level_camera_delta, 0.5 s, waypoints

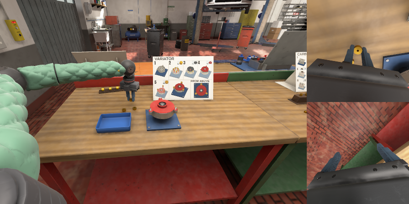R 787 280 141, 0 100 0, -86 0 51, 110. L -146 458 756, 0 100 -1, 94 0 -34, 23. Head 31 32. Camera 504, 0 54 84, 100 0 0

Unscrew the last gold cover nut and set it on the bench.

R500500499500500500500 L499531501501507500477 E500500
